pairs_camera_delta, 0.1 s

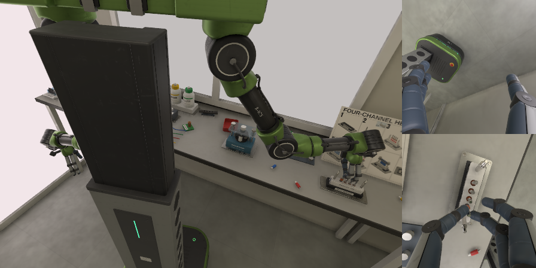R 657 181 954, 13 85 51, -7 52 -85, 10, tips 0 -9 145, 12 30 146, -12 7 145. L -688 169 1187, 19 81 55, -31 -48 82, 126, tips 0 75 145, 12 -74 147, -12 -74 147. Base. Camera 1663, 4 -78 -63

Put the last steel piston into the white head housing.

R: position x=+0 y=+8 z=+6 rotation rx=+0.0 ry=+0.0 rz=+0.0 grip=-10 thumb thumb_x=+0 thumb_y=+4 thumb_z=-2 index index_x=+0 index_y=+0 index_z=+0 middle middle_x=+0 middle_y=-6 middle_z=-3 | L: position x=+0 y=+0 z=+0 | base forward=+0 left=+0 turn_left=+0.0
